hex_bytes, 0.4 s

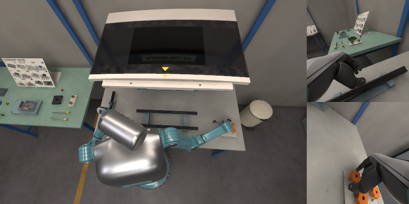R 498 1298 402, 0 100 0, 69 0 72, 28, tips 15 17 125, 16 77 126, 6 43 74. L -522 1206 537, 3 85 53, 100 1 -7, 23, tips 15 -28 124, 22 -66 125, 4 -65 126. Base. Camera 1336, -7 90 43, 100 8 0

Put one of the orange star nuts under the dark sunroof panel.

8007FF813800800800CA77FD84A7FC7F37B1800800800800800800800800800800C28800800800800800800800800800800800800
